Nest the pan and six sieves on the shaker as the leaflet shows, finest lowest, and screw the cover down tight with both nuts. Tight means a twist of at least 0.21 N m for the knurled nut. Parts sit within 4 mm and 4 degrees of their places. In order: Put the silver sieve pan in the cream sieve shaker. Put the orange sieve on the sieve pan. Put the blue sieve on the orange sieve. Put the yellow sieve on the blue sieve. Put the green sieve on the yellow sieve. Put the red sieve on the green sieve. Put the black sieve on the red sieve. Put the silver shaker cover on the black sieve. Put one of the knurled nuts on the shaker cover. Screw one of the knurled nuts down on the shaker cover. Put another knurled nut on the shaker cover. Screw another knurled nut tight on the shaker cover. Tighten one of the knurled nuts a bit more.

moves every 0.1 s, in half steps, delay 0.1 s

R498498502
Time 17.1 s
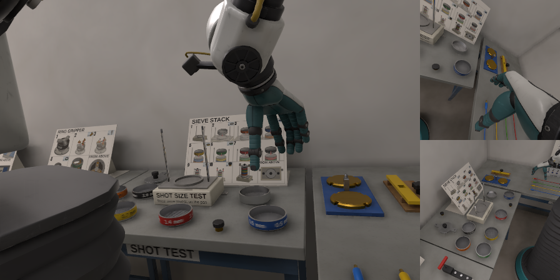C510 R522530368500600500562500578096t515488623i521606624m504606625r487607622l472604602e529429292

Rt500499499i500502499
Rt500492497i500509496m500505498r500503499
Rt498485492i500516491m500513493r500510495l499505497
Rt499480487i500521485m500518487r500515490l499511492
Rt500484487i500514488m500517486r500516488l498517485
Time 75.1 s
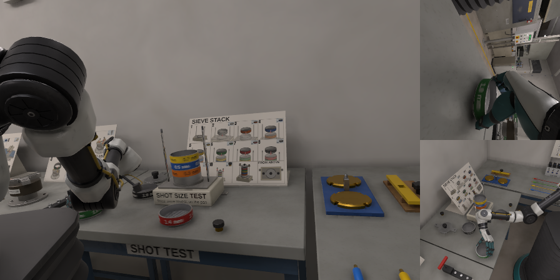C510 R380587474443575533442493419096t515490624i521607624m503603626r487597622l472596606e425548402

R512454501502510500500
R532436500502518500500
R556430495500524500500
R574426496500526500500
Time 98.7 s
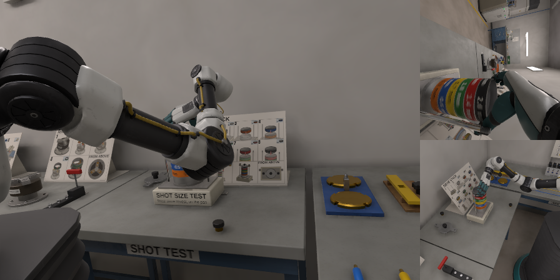C510 R469534487478575563403491476096t515482620i521612621m504612622r487613618l472609599e491532396

R496478492
R495460486
R495454484
R493460486
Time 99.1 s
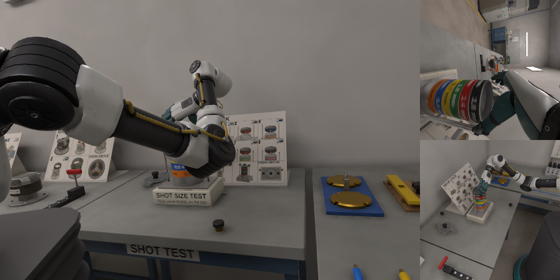C510 R469529486478575563403491477096t515482620i521612621m504612622r487613619l472610598e492531396

R494474490
hold
R498496498
hold
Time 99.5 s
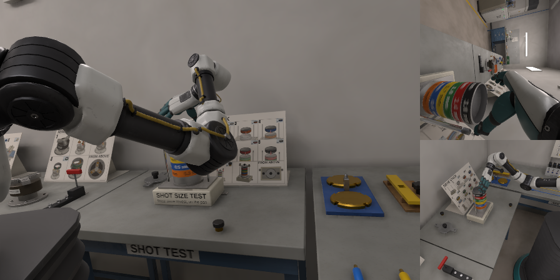C510 R468525484478575563403491477096t515482620i521612621m504612622r487613619l472610598e493529396

hold
Rr500498500
Rt500502501i501498501m501498501r500479502l501492505
Rt500504503i502496503m502496503r501442488l503461509
Rt500506503i502495503m502495503r502435463l506435489
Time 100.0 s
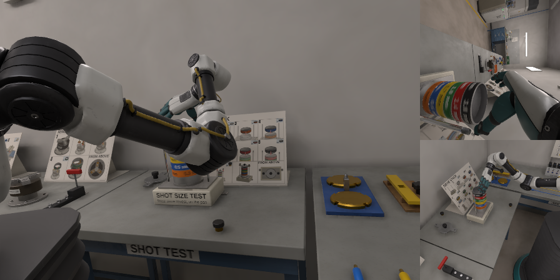C510 R468525485478575563403491476096t515483621i522610622m504611622r487598620l472604602e493529396

Rt500504502r503456449l506443462
Rm501498501r502485462l505471458
Rr501498484l502494475
Rr500500495l501500493
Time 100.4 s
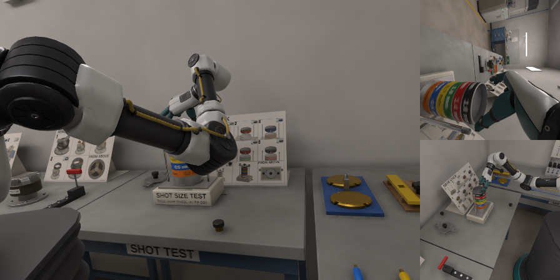C510 R468525485478575563403491476096t515488623i524606624m506607625r490540569l479539567e493529396

R496494500t500505501i500495501m500493500l500501495
R487480513498508502500t500512501i500488501m500488500
R475466529496518504500t500512501i500486501m500488500l500500497
R462460544494528504500t499512500i500488500m500488500
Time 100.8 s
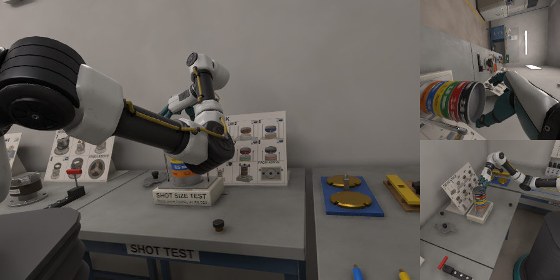C510 R467523487480575563402490480086t516496624i524596626m506597625r490540566l479539560e491529397

R453464556494534504500t499510500i500489500m500488500
R449482562494538502500t500511500i500489500m500488500
R449502564494538500500t501506500i500499500m500498500
R449522560494538496500t501519499i500493500m500493499r500500498l500500498
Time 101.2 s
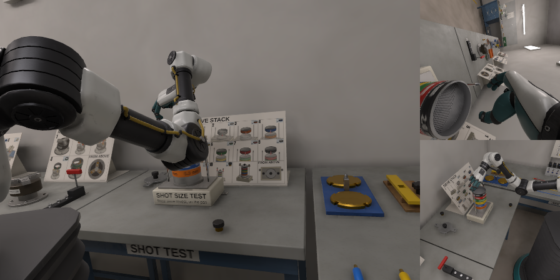C510 R458519499493578562401487505058t515509624i524582626m506583625r490540566l479539560e477529407

R449534556496540494500t500504500i500496500m500496500r500500499l501500500
R448546552496540492500t500501500l500500501
R450554548496540492500r500500501l500500501
R450562542496540490500
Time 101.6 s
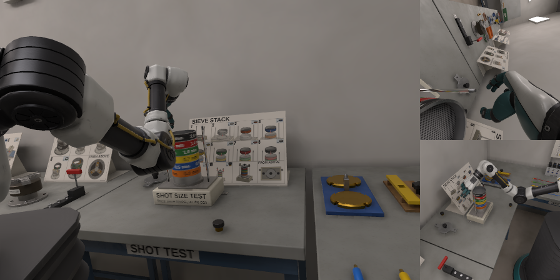C510 R449527511513581558406492532047t515516624i523578626m506579625r490540565l479539560e457532413

R450568536498540490500
R453572530500538490500
R455576526502538490500
R457578520502538490500
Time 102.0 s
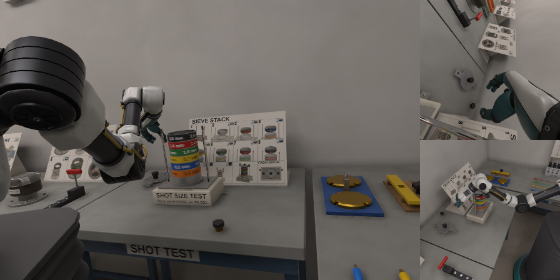C510 R440541518533580550418498557048t515515624i523578626m506579625r490540566l478539560e439536413

R461574516504534492500
R467562512504526492500
R476548509504520494500
R486526503
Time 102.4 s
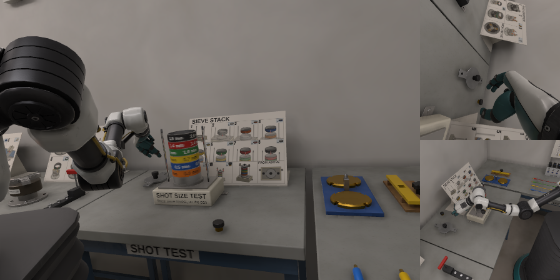C510 R433556522547577543432500574048t515515624i524578626m506579625r490540566l478539560e426538410

R494508498502504498500
hold
hold
hold
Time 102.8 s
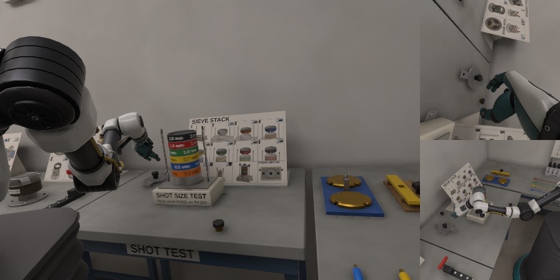C510 R432558522549576542435500576048t515515624i523578626m506579625r490540566l478539560e424539409

B505501500
B515504500
B525507499
B533509499
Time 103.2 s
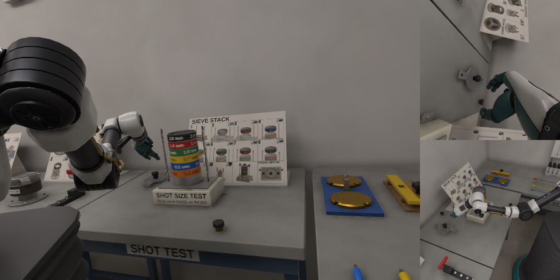C510 R431557525549576542435500576048t515515624i524578626m506579625r490540566l478539560e423539411

B538510499
B540510499
R500496498 B540510499
B535509499
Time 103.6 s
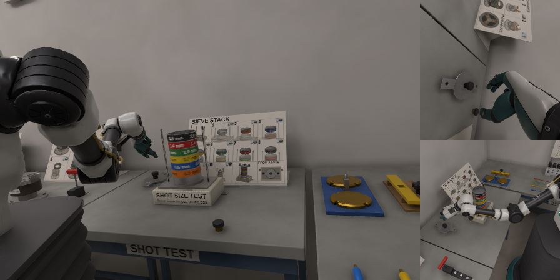C510 R426558542549576542435500576048t515515624i523578626m506579625r490540566l478539560e418539426

B527507499
B519505499
hold
hold
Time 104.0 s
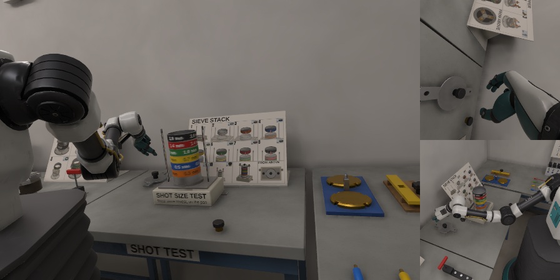C510 R423558552549576541435500576048t515515624i524578626m506579625r490540566l478539560e415539437

hold
hold
hold
hold
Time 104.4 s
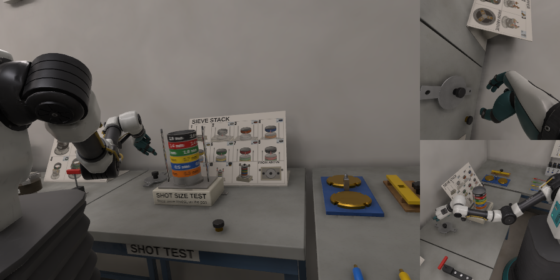C510 R423558551549576542435500576048t515515624i524578626m506579625r490540566l478539560e414539438

hold
hold
hold
hold
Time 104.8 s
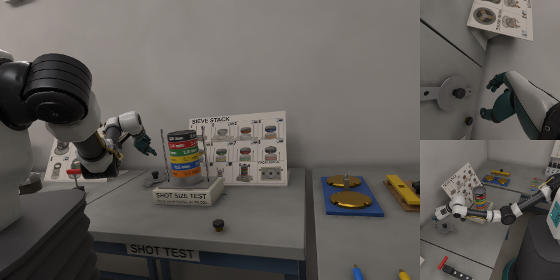C510 R423558551549576542435500576048t515515624i523578626m506579625r490540566l478539560e414539438

hold
R496520498
R496542496
R496560494
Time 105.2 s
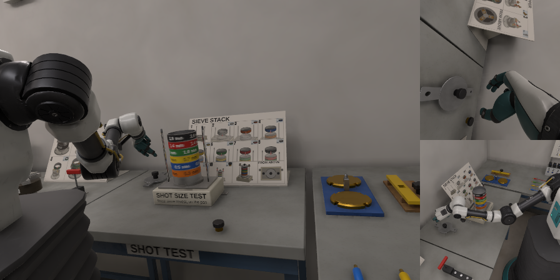C510 R423561551549576541435500576048t515515624i523578626m506579625r490540566l478539560e414539438

R498560496
R500556498
R504542500
R504522500
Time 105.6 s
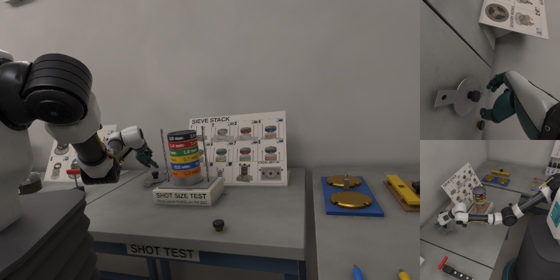C510 R423574551549576541435500576048t515515624i524578626m506579625r490540566l478539560e415542435

hold
hold
hold
R494512500500502502500
R494526504
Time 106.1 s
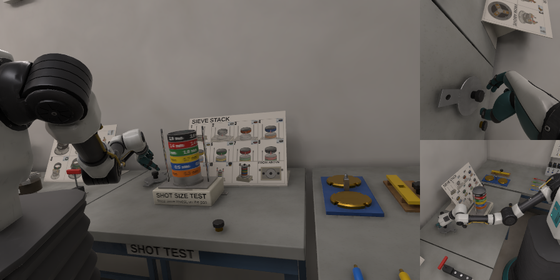C510 R424576551549576542435500576048t515515624i523578626m506579625r490540566l478539560e416543435

R496532502
R498524500
R498512496
hold
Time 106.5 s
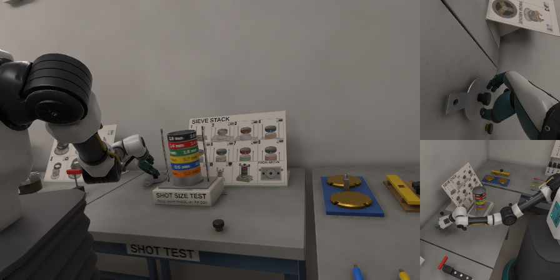C510 R423582552549577541436500577048t515515624i524578626m506579625r490540566l478539560e416542436

R498496498
Rt500506500i500494500m500494500
Rt500512500i500487500m500488500
Rt500512500i500487500m500488500
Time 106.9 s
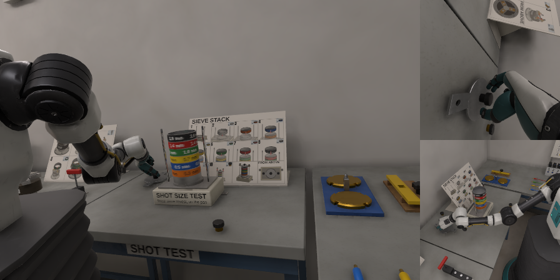C510 R423583552549577541436500577046t515516624i524577626m506577625r490540566l478539560e416542436

Rt500511500i500488500m500488500
Rt500498500i500496500m500495500
Rt500506498i499496498m500498498
Rt502520494i498492497m500494496r500500497l501500498
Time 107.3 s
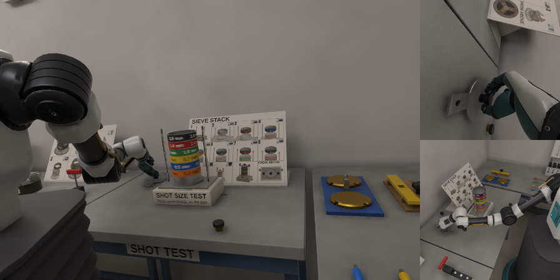C510 R423583552549577541436500577026t515524625i524565626m506566626r490540566l478539560e416542436

Rt503531489i498487495m499489495
Rt503531489i498485495m499487495r500500497l501500497
Rt503530489i498484495m499485494r500500497l501500497
Rr500500497
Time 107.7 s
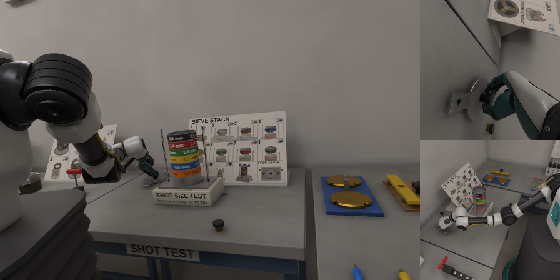C510 R423583552549577541436500577022t515527624i524563625m505567625r490540563l479539557e416542436

Ri498487495r500500497l500500498
Rr500500497l500500498
R498492498
R498474496500496500500r500501498l500501498
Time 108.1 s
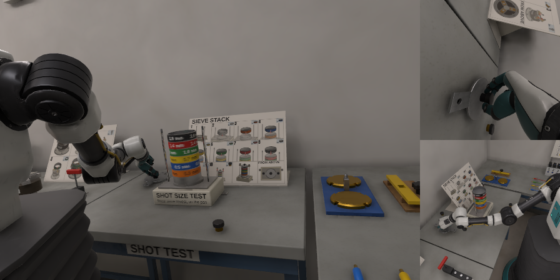C510 R423583552549577541436500577022t515527624i524562625m505566625r490540560l479539554e416542436

R502450492500492500500
R511426484500484500500
R517414475500478500500r500501499l500501499
R524404465500472500500
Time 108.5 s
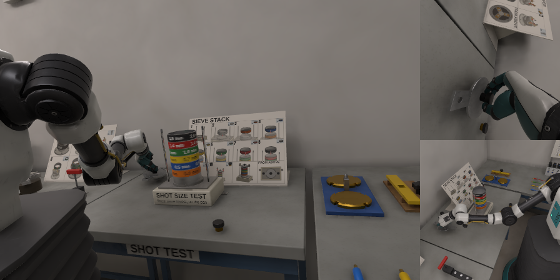C510 R424575551547577544432500573021t516528624i524562625m505566625r490541558l479540552e417543435

R528398459500466500500
R532398455500464500500r499501499l500501499
R534398454500464500500
R536402450500464500500
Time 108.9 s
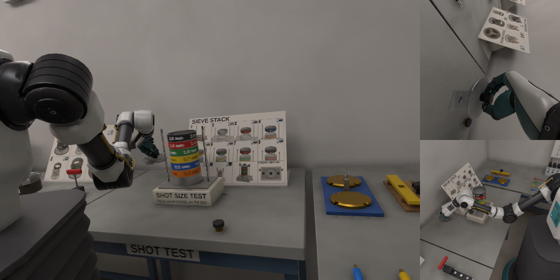C510 R429555543536577554417500556021t516528624i524562625m505566625r490541557l478541552e425546434

R538404450500464500500
R541408448498464500500
R543412448498462500500
R545416446498462500500
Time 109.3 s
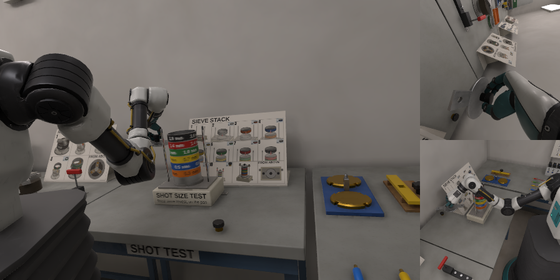C510 R437536534521576561405500533021t516528624i524562625m505566625r490542556l478542551e441543436

R547420444500462502500
R547428440498462502500
R549434436498462500500
R549444432500462500500
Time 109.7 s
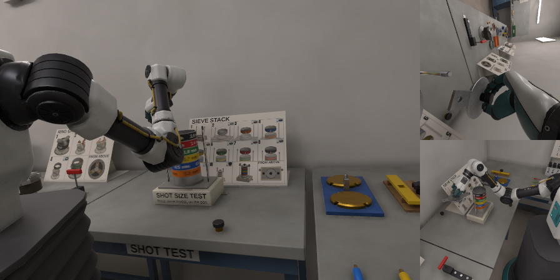C510 R446521522504576564400500505021t516528624i524562625m505566625r490542556l478542551e462535435

R552452426500462502500
R554462422498464502500t501529489m501484494r500501499
R556472421498464502500
R552486422498462502500
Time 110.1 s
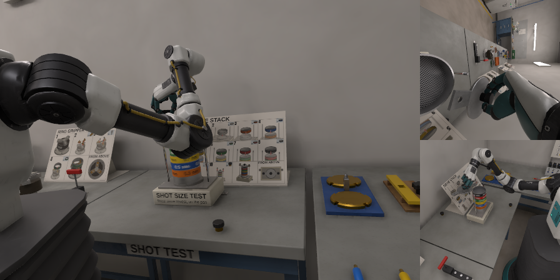C510 R456512508487576563402501479021t516528624i524562625m505566625r490542556l478542551e482526427

R550496422498462502500
R543508434498466500500
R537516448500470500500
R526524463500474502500
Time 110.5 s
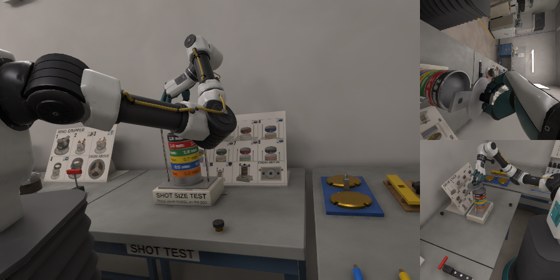C510 R466512493471577557411500454021t516527624i525562625m507566625r490543556l478542551e496518416

R517524477498480502500
R509514488498490500500
hold
hold
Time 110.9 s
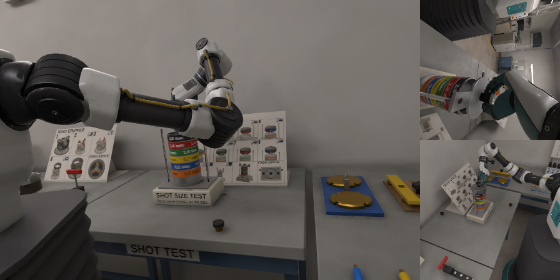C510 R469517488462577552419500442021t516527624i525562625m507566625r490543556l478542551e499518412

hold
hold
R498496496510500500500
R500498498516498499500
R500502496512498499500
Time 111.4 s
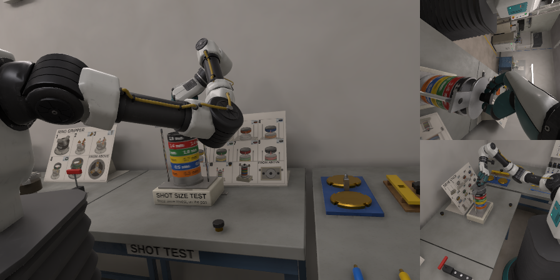C510 R469517488462575554419501442021t516527624i525562625m507566625r490543556l478542551e500517411

R498506498506500500500
R498506498
R498506498
R498506496
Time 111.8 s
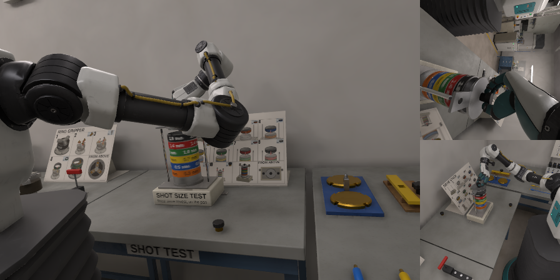C510 R470519488462572558419505442021t516527624i525562625m507566625r490543556l478542551e502517407

R498506496
R498502496
hold
hold
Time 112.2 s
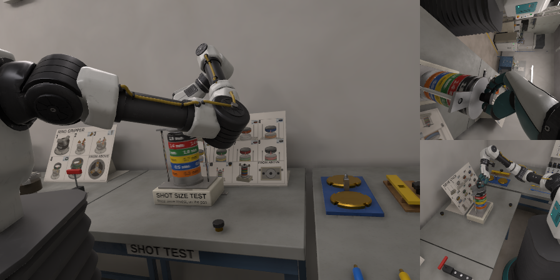C510 R470521488462572558419505442021t516528624i525562625m507566625r490543556l478542551e502517406

hold
R496500498
R496506496
R496510496
R498510496t501522493i497491497m499487495
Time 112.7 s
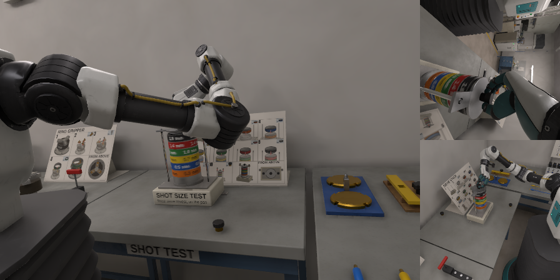C510 R470522488462572558419504442021t516527624i525562625m507566625r490543556l478542551e502517406

Rt500508498i499497499m500495498
R498498498t500499500i500501500m500501500
Rt500497500i501503500m501503500
Rt500495500i500505500m500505500
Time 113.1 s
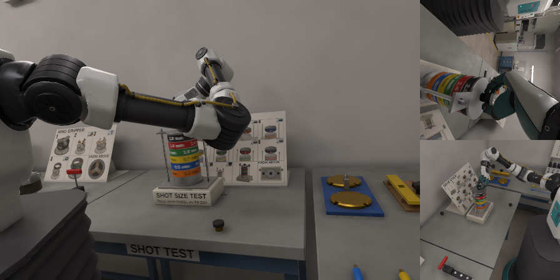C510 R470524487462572558419505442024t515526624i525563625m506568625r490543556l478542551e503518405

Rt500488500i500515500m500513500r500499504l501498504
Rt500490500i499516500m500510500r500499503l500499503
Rt500494500i499509500m500505500r500498506l501498505
Rm500499500l500500503
